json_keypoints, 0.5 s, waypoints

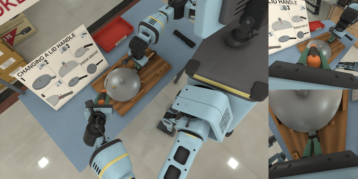R 404 75 59, -1 -1 -100, 99 -15 -1, 8. L 405 372 207, 47 -70 -53, -83 -56 1, 33. Base. Camera 147 487 952, 20 -29 -94, -83 -56 0
{"right": {"points": [404.3, 75.9, 179.2, 389.8, 77.1, 59.3, 417.2, 72.9, 59.2]}, "left": {"points": [349.1, 456.5, 271.1, 383.3, 357.1, 207.4, 427.1, 386.6, 206.7]}, "base": [0.0, 0.0, 0.000]}

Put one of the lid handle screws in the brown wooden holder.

{"right": {"points": [365.8, 40.5, 194.1, 355.2, 41.1, 74.1, 374.9, 38.1, 74.0]}, "left": {"points": [349.0, 456.5, 271.2, 396.7, 366.2, 207.4, 413.6, 377.6, 207.2]}, "base": [-0.2, 0.1, 0.000]}
